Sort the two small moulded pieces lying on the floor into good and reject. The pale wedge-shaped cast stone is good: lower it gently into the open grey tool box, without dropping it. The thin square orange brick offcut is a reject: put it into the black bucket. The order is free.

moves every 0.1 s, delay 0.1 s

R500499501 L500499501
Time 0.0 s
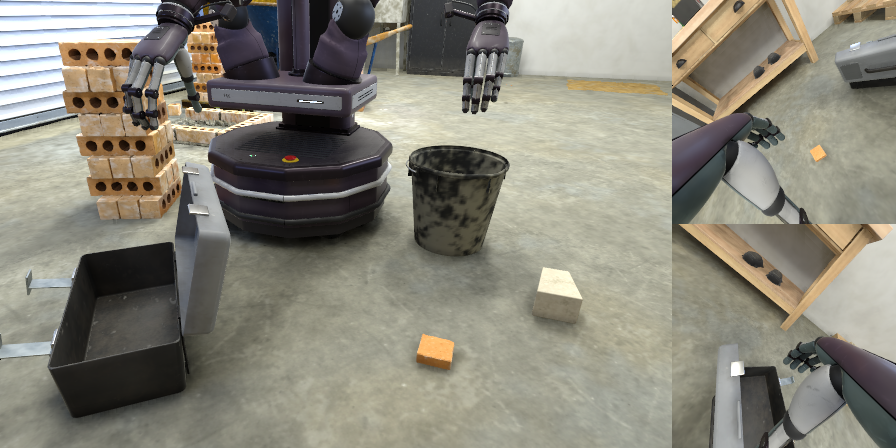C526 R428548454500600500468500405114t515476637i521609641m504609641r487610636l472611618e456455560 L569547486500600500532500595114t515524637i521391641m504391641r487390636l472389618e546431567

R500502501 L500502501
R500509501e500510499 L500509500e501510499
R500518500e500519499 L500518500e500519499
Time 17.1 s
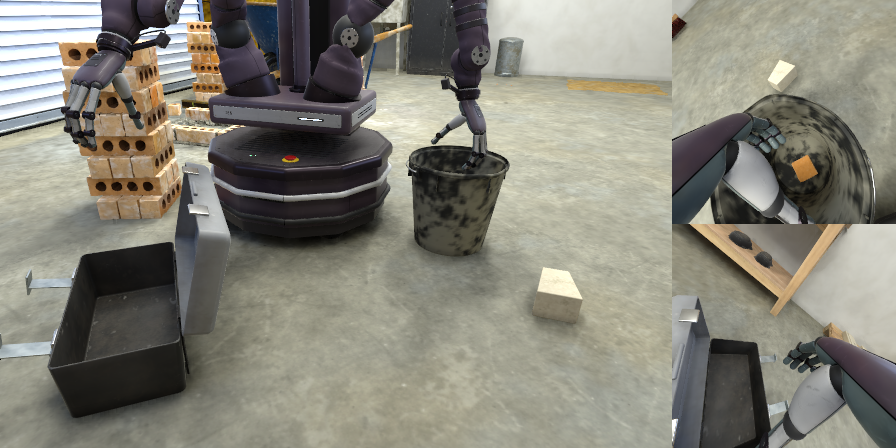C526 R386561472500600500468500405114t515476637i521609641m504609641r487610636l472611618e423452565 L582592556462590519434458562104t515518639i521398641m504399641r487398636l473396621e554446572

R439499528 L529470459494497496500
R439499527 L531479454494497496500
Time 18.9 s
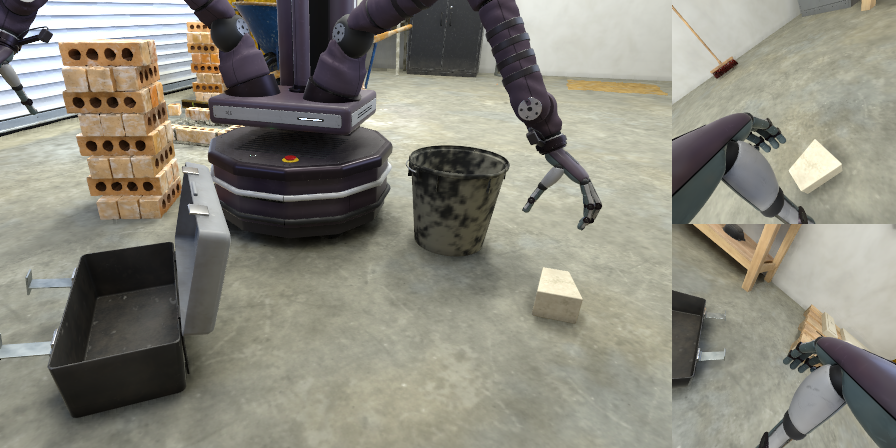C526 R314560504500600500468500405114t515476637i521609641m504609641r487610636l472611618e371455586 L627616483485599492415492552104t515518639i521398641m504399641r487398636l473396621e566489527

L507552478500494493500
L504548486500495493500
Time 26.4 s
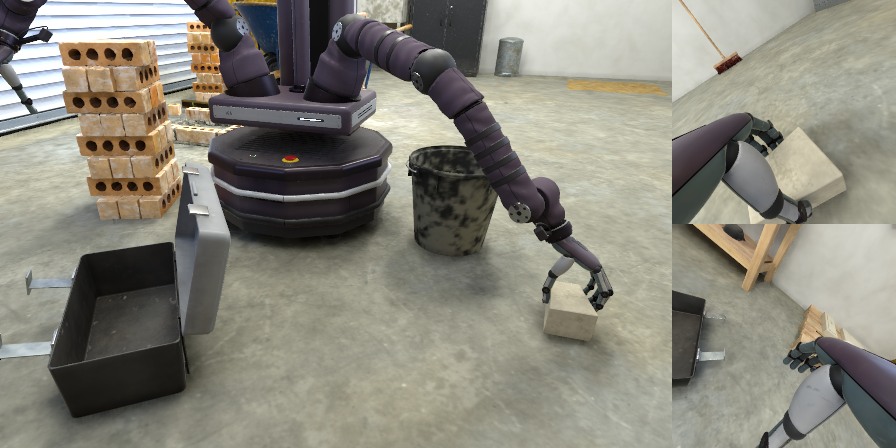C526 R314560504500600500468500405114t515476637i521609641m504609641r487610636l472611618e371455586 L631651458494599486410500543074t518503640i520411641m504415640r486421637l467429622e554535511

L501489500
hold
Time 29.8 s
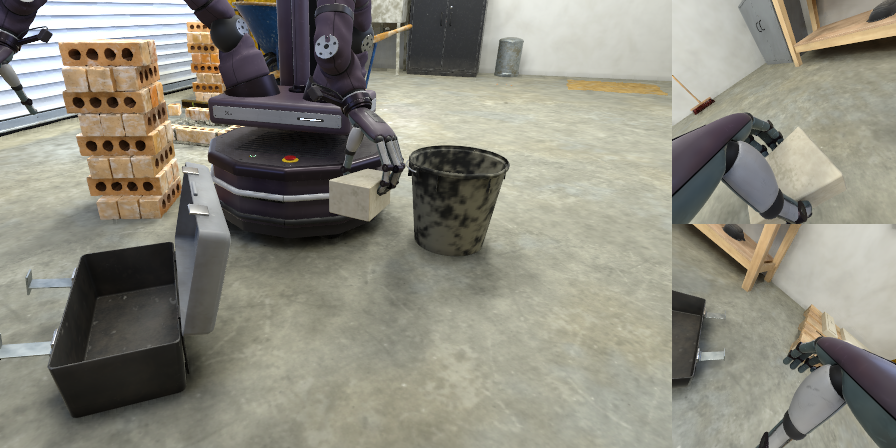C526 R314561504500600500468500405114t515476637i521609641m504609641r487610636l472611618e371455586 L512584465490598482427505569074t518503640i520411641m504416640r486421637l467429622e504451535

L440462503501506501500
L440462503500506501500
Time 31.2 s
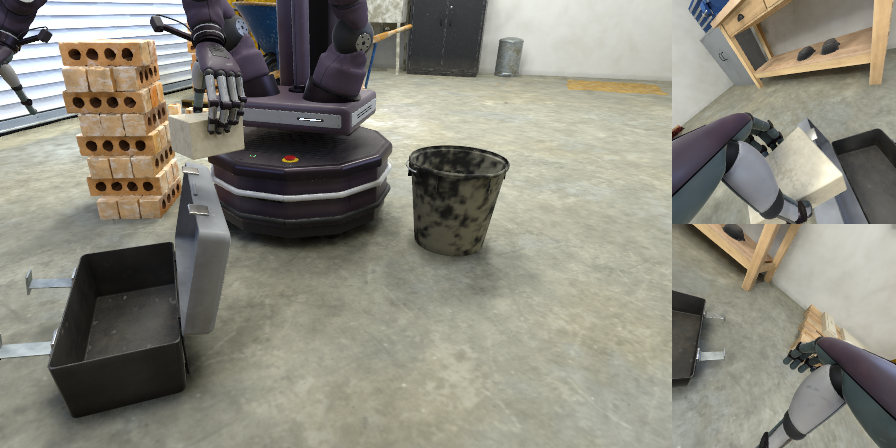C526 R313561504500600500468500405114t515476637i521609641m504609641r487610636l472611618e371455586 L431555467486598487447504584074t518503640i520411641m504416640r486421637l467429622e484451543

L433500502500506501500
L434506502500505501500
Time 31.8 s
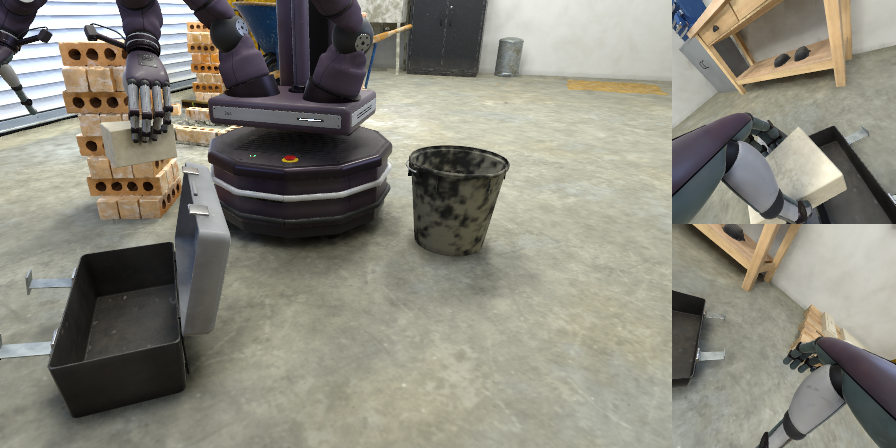C526 R313561504500600500468500405114t515476637i521609641m504609641r487610636l472611618e371455586 L397563468485598489455503589074t518503640i520411641m504416640r486421637l467429622e463467538

L464550500500504502500
L471555500500504501500
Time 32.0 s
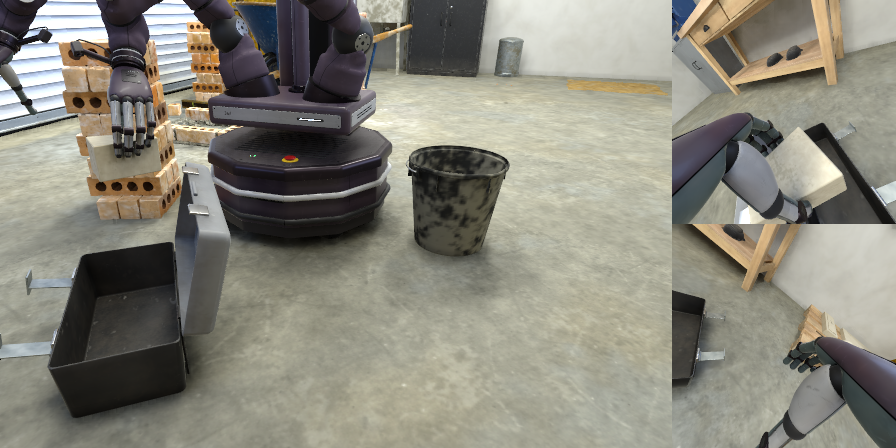C526 R313561504500600500468500405114t515476637i521609641m504609641r487610636l472611618e371455586 L390571468484598490457502590074t518503640i520411641m504416640r486421637l467429622e456475537

L479558500499504501500
L486561499499504501500
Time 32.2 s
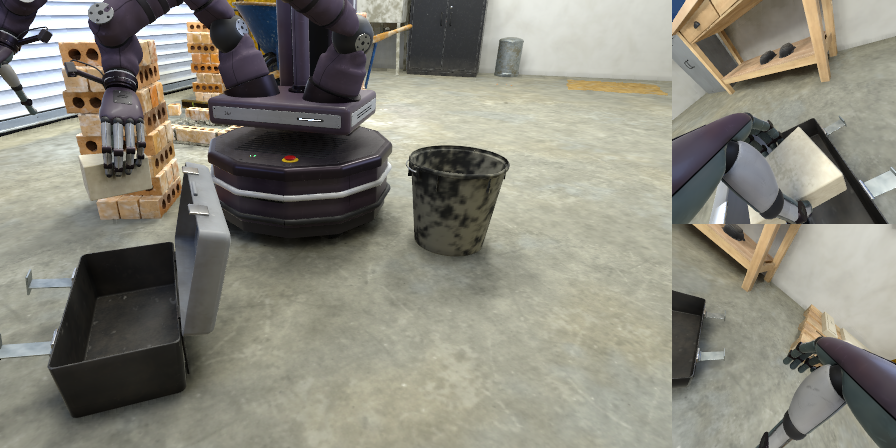C526 R313561504500600500468500405114t515476637i521609641m504609641r487610636l472611618e371455586 L385579468484598491459502591074t518503640i520411641m504416640r486421637l467429622e454479536

L493562499500504501500e480544494
L497562499500505501500
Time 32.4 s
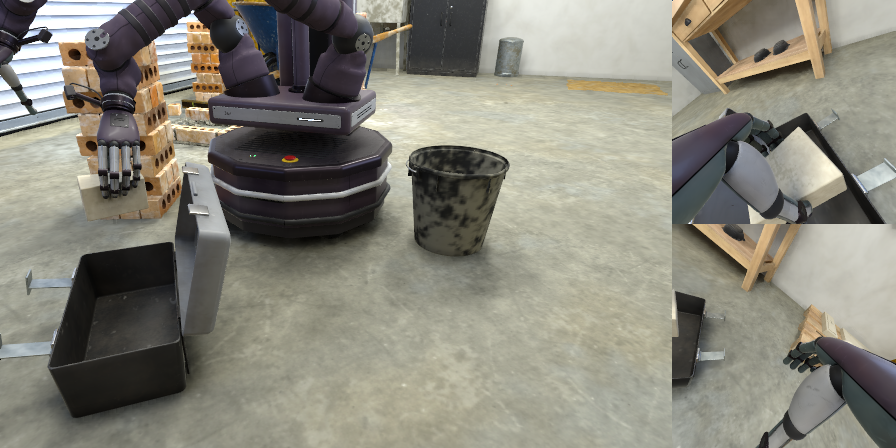C526 R313561504500600500468500405114t515476637i521609641m504609641r487610636l472611618e371455586 L382594468484598491462502592074t518503640i520411641m504416640r486421637l467429622e448491534

L500562499500505500500
L501562499500505500500
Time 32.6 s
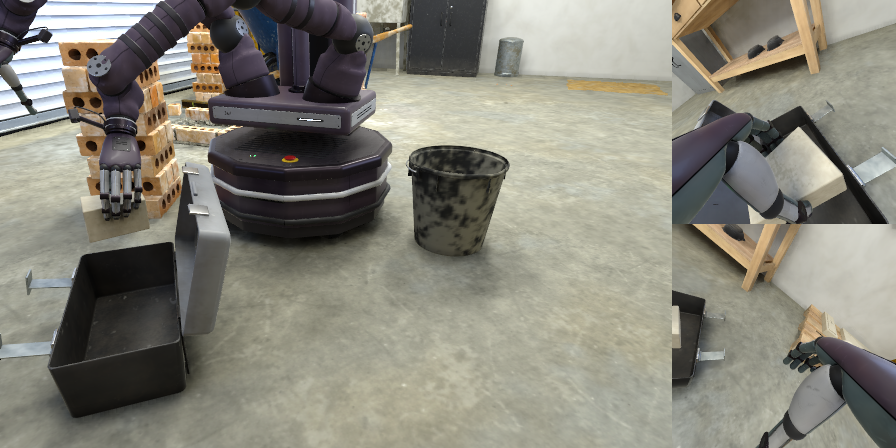C526 R313561504500600500468500405114t515476637i521609641m504609641r487610636l472611618e371455586 L381606468483598492465502594074t518503640i520411641m504416640r486421637l467429622e445499533

L502563498500505500500
L501562499500505500500
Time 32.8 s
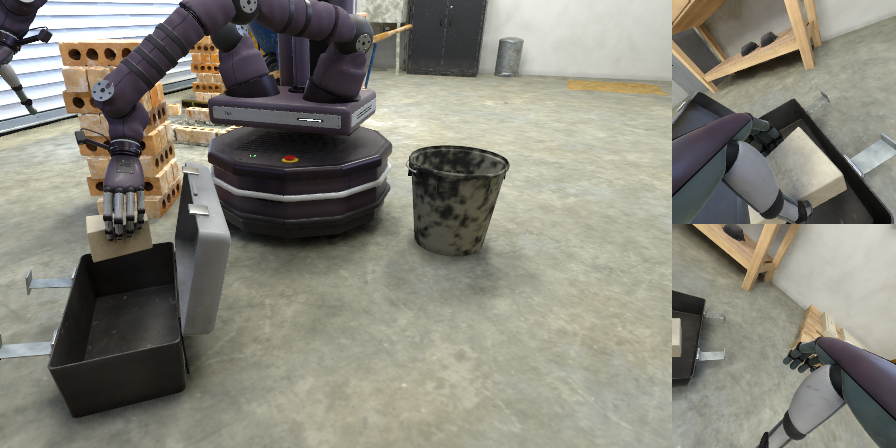C526 R313561504500600500468500405114t515476637i521609641m504609641r487610636l472611618e371455586 L381617468484598493468501595074t518503640i520411641m504416640r486421637l467429622e444508532

L501556499500503500500e496551498
L501549500501501500500e497549500
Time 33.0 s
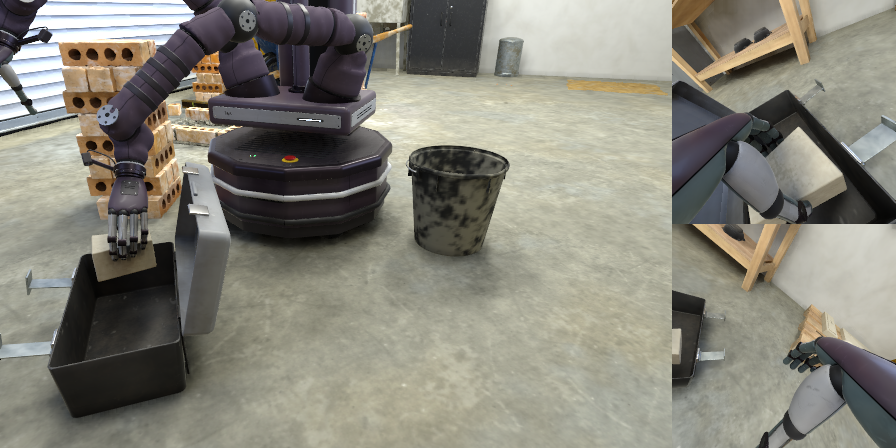C526 R313561504500600500468500405114t515476637i521609641m504609641r487610636l472611618e371455586 L381629468484599494471501596074t518503640i520411641m504416640r486421637l467429622e443518531

L501539499
L501531499
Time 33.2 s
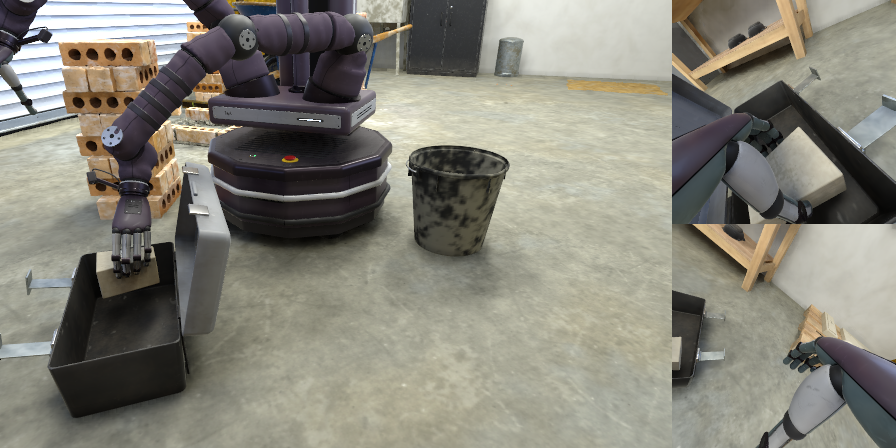C526 R313561504500600500468500405114t515476637i521609641m504609641r487610636l472611618e371455586 L381639468484599495471500596074t518503640i520411641m504416640r486421637l467429622e443526532

L500522499500500500500
L500516499
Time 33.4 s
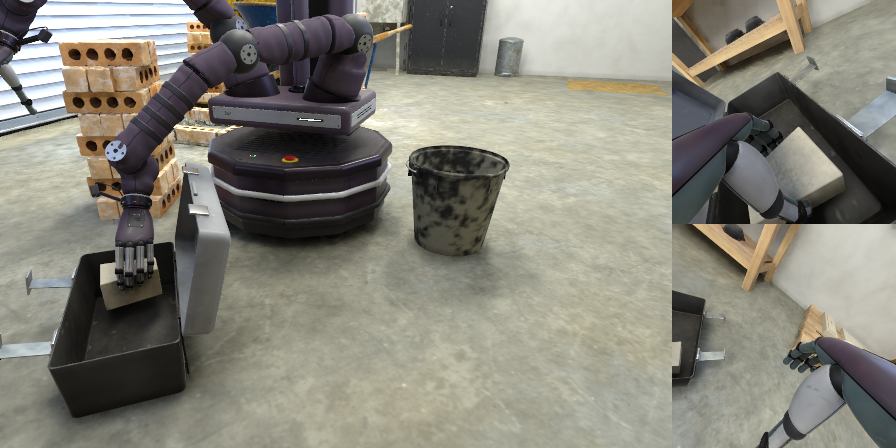C526 R313561504500600500468500405114t515476637i521609641m504609641r487610636l472611618e371455586 L381645468485599495471500596074t518503640i520411641m504416640r486421637l467429622e443532532

L500510500
L500507500
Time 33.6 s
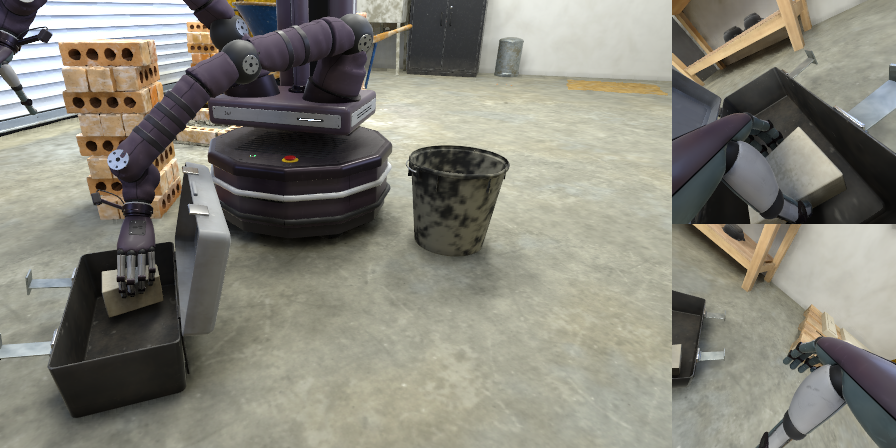C526 R313561504500600500468500405114t515476637i521609641m504609641r487610636l472611618e371455586 L381648468485599495471500596074t518503640i520411641m504416640r486421637l467429622e444536532

L501504499
L500502499
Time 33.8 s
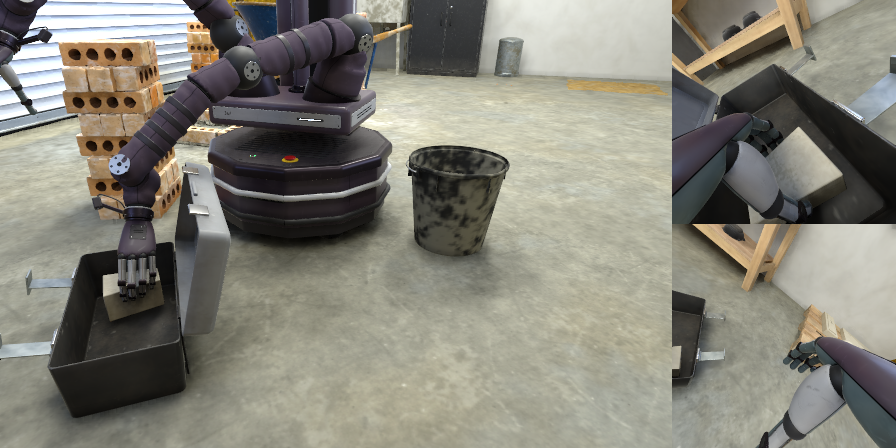C526 R313561504500600500468500405114t515476637i521609641m504609641r487610636l472611618e371455586 L381650468485599495471500596074t518503640i520411641m504416640r486421637l467429622e444537532

L500501500
L499499500
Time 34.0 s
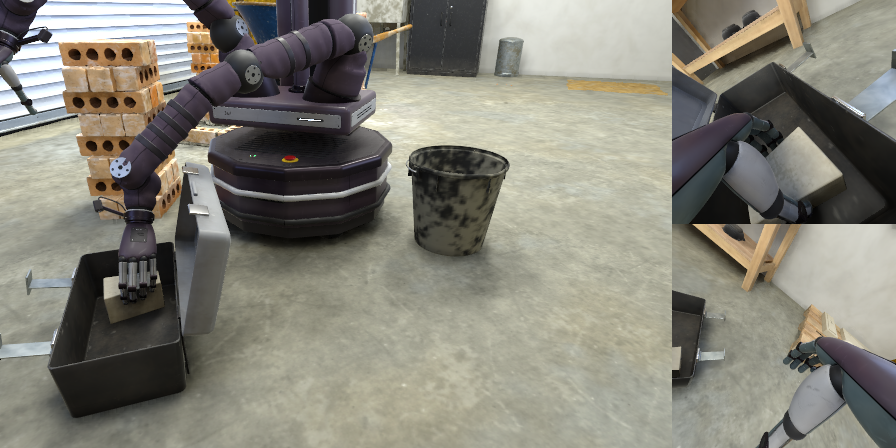C526 R313561504500600500468500405114t515476637i521609641m504609641r487610636l472611618e371455586 L382652468485599495471500596074t518503640i520411641m504416640r486421637l467429622e445540532

L500499500
hold
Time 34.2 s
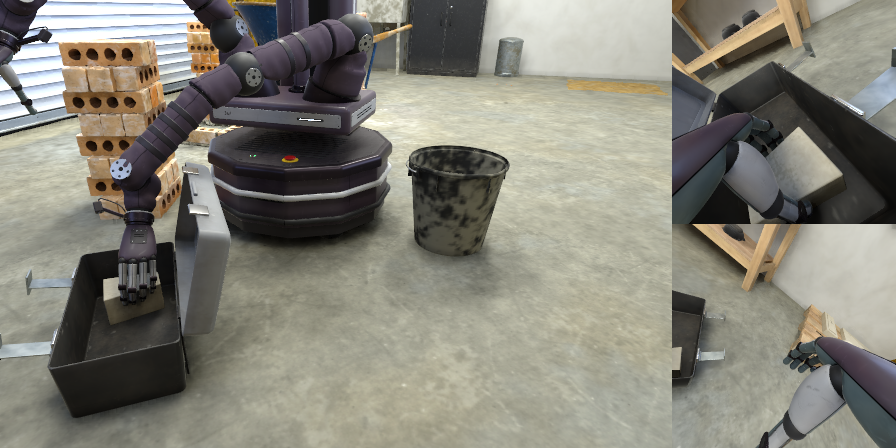C526 R313561504500600500468500405114t515476637i521609641m504609641r487610636l472611618e371455586 L381652468485599495471500596074t518503640i520411641m504416640r486421637l467429622e445541532

hold
hold
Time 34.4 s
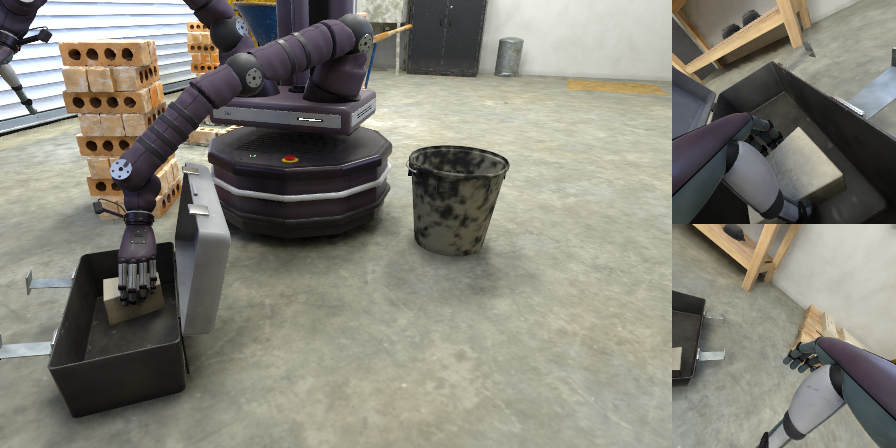C526 R313561504500600500468500405114t515476637i521609641m504609641r487610636l472611618e371455586 L381652468485599495471500596074t518503640i520412641m504416640r486421637l467429622e445541532

L500501500t499484500i500508499m500503499r500502500l501503500
L500500500t500499500i500500501m500500501r500500501l500499500
L500499501500500500500t500502500i500498500m500498500r500498500l500498500
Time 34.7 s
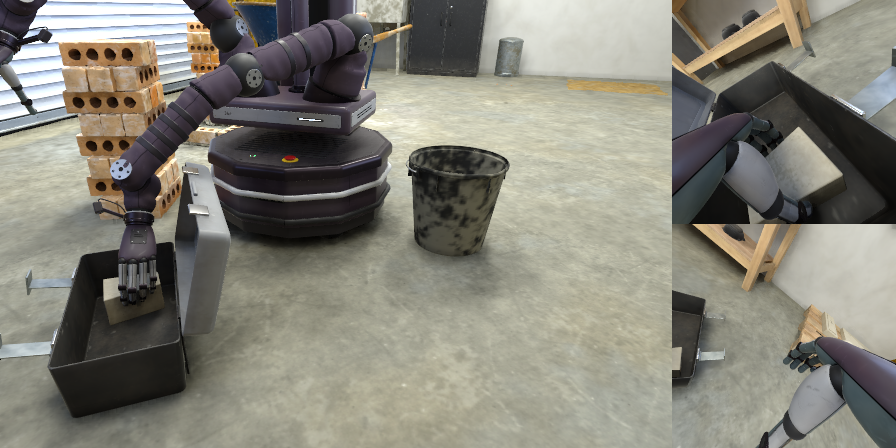C526 R313561504500600500468500405114t515476637i521609641m504609641r487610636l472611618e371455586 L381652468485599495471500596075t518504640i520412640m504416640r486421637l468429622e445541533

L501498501t500504500i500496500m500496500r500495500l499496500
L501497501t500510499i501490499m500488499r501488499l499485499
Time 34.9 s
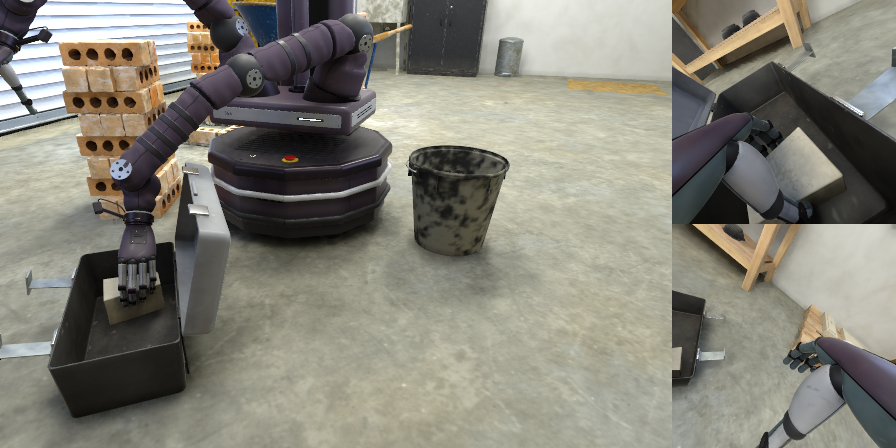C526 R313561504500600500468500405114t515476637i521609641m504609641r487610636l472611618e371455586 L381652468485599495471500596079t517506640i520410641m504414641r486420637l467427622e445541533

L501496501t499511499i501488500m500488500r501484499l502478499
L501492501t498506500i501496500r501486499l503479499
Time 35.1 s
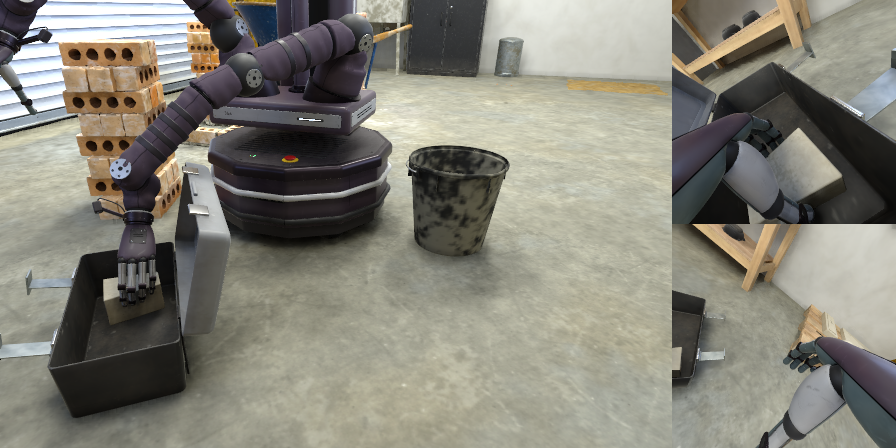C526 R313561504500600500468500405114t515476637i521609641m504609641r487610636l472611618e371455586 L381652468485599495471500596093t518513640i520403640m504406640r487411637l467417622e445540532

L501486501t498500500l505488499
L501473501
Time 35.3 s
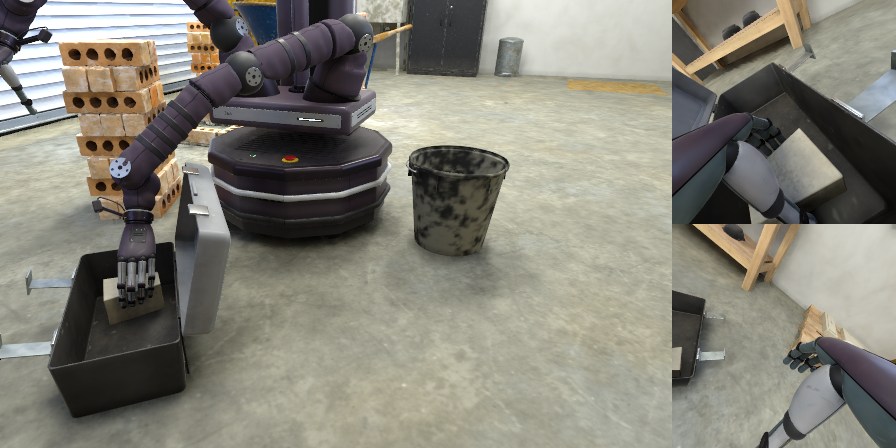C526 R313561504500600500468500405114t515476637i521609641m504609641r487610636l472611618e371455586 L381651468485599495471500596100t516516640i521400641m504402641r487402636l469402621e444538532

L500460500l502497500
L500449500e497447497
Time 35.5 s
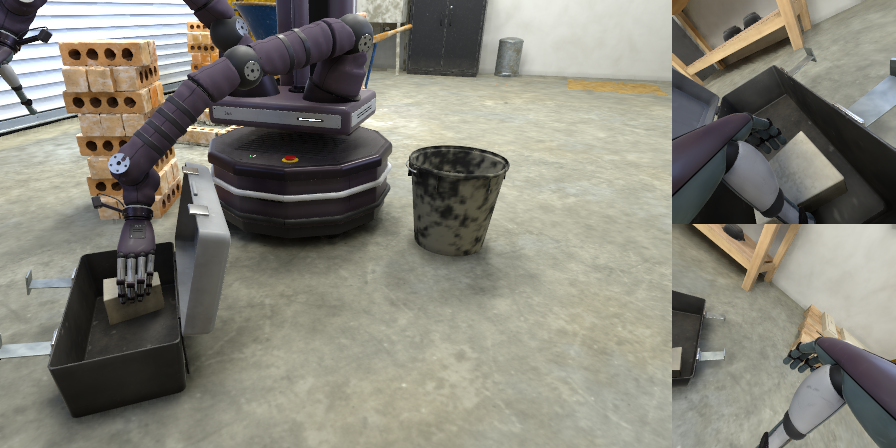C526 R313561504500600500468500405114t515476637i521609641m504609641r487610636l472611618e371455586 L381646468485599495471500596098t515515640i521401641m504402641r487401636l472400621e444531531

L500443500e500445499
Re502501496 L500439501e502444501
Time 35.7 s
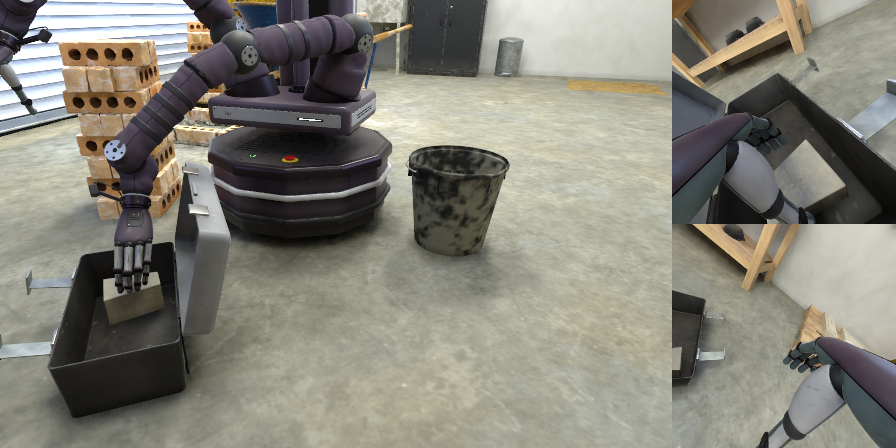C526 R313561504500600500468500405114t515476637i521609641m504609641r487610636l472611618e371455586 L381637468485599495471500596098t515515639i521401641m504402641r487401636l472398621e443521531

L501438500
L500438502
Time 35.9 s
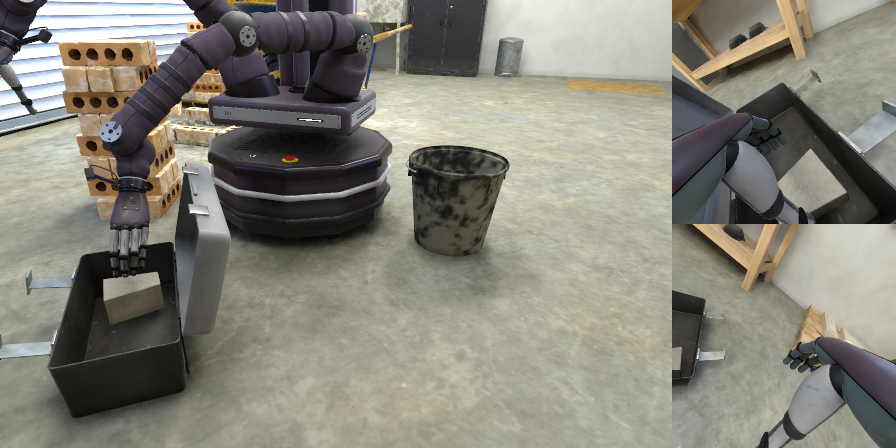C526 R313561504500600500468500405114t515476637i521609641m504609641r487610636l472611618e372455585 L381627468485599495471501596098t515515639i521401641m504402641r487401636l472398621e444511531

L497439504
L490441509
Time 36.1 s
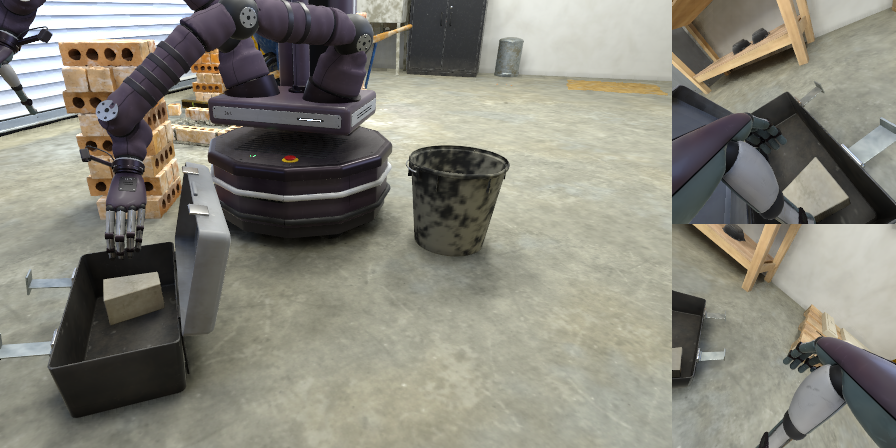C526 R313561504500600500468500405114t515476637i521609641m504609641r487610636l472611618e372455585 L381616468485599495471501596098t515515639i521401641m504402641r487401636l472398621e446503532

L485444513
L482453516e499477512
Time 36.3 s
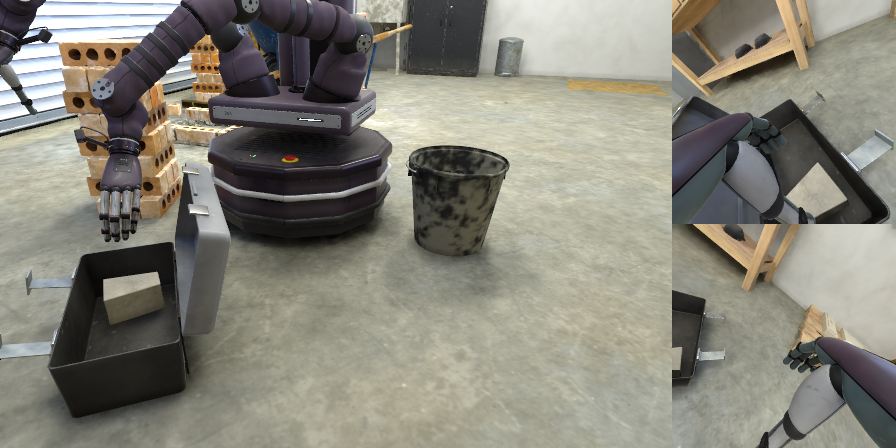C526 R313561504500600500468500405114t515476637i521609641m504609641r487610636l472611618e372455585 L379606470485599495471501596098t515515639i521401641m504402641r487401636l472398621e447496533

L482464516
L488478511
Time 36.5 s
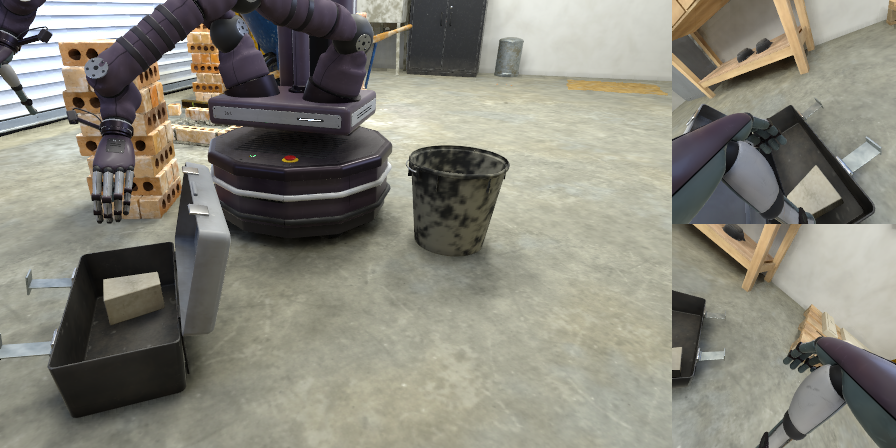C526 R313561504500600500468500405114t515476637i521609641m504609641r487610636l472611618e372455585 L376598473485599495471500596098t515515639i521401641m504402641r487401636l472398621e446493535

hold
hold
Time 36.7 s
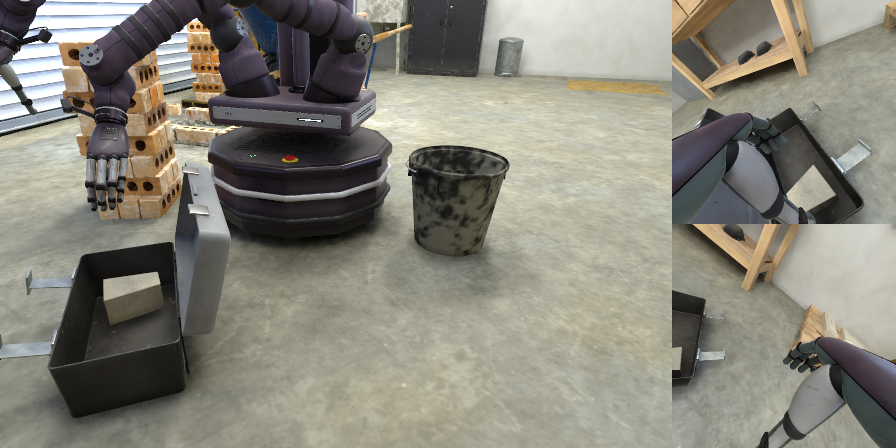C526 R313561504500600500468500405114t515476637i521609641m504609641r487610636l472611618e372455585 L374594475485599495471500596098t515515639i521401641m504402641r487401636l472398621e446492536

hold
hold
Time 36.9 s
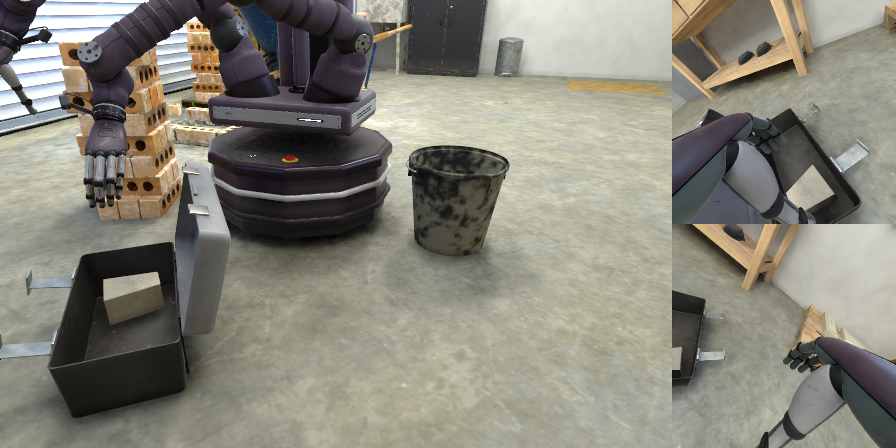C526 R313561504500600500468500405114t515476637i521609641m504609641r487610636l472611618e372455585 L374594475485599495471500596098t515515639i521401641m504402641r487401636l472398621e446492536

hold
hold
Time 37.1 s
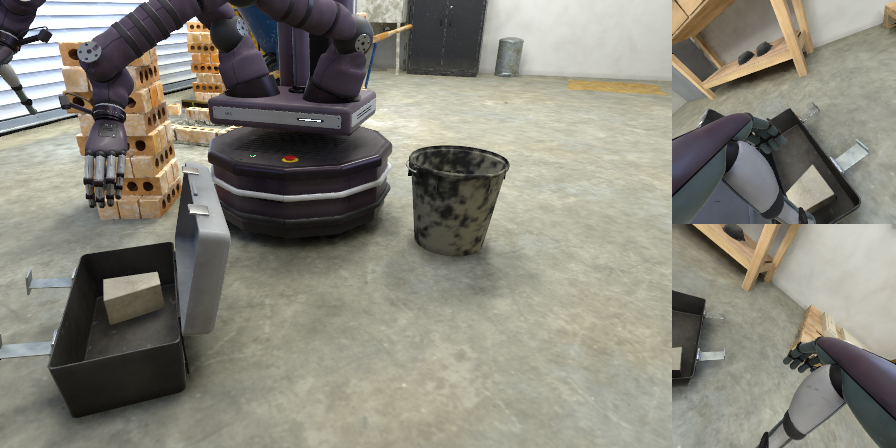C526 R313561504500600500468500405114t515476637i521609641m504609641r487610636l472611618e372455585 L374594475485599495471500596098t515515639i521401641m504402641r487401636l472398621e446492536

hold
hold
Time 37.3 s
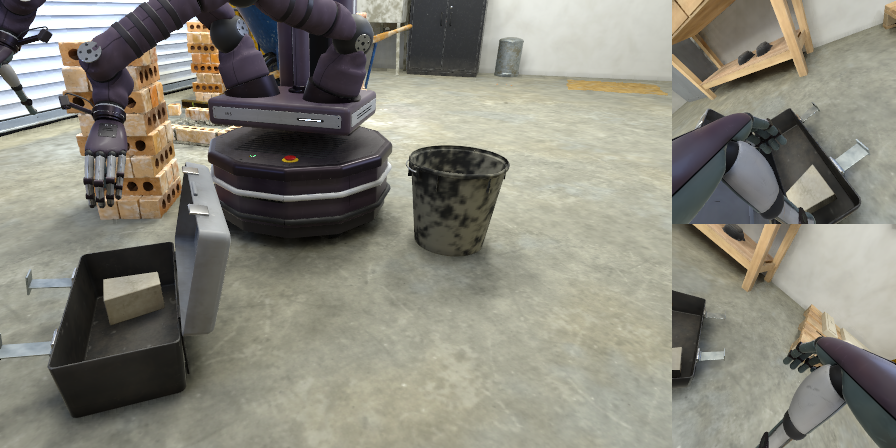C526 R313561504500600500468500405114t515476637i521609641m504609641r487610636l472611618e372455585 L374594475485599495471500596098t515515639i521401641m504402641r487401636l472398621e446492536

hold
hold
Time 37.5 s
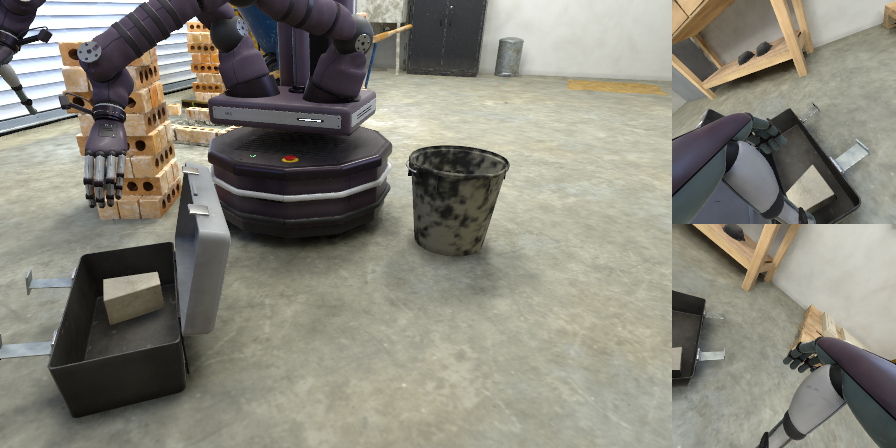C526 R313561504500600500468500405114t515476637i521609641m504609641r487610636l472611618e372455585 L374594475485599495471500596098t515515639i521401641m504402641r487401636l472398621e446492536

done
